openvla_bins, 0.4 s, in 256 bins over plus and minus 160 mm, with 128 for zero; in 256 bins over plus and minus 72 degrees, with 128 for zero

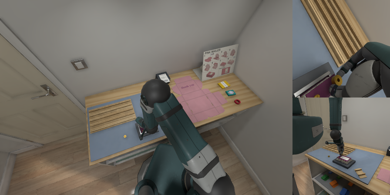R -41 216 911, 6 49 87, -65 -64 40, 7, tips 16 33 123, 16 66 125, 7 43 64. Base. Head 26 57. Camera 955, 0 -54 -84

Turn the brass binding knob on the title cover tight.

127 130 127 176 120 64 0 129 133 126 129 122 126 128 128 133 128 128 128 128 128
